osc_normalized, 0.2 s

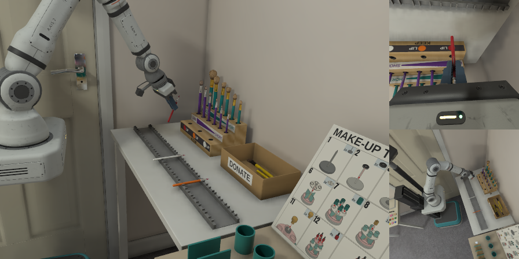R 585 212 134, 51 21 -84, -29 95 5, 6. Camera 259 -1057 522, 29 89 -35, 95 -30 4

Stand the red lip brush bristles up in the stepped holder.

[0.116, 0.019, 0.014, 0.057, -0.223, 0.032, 0.99]
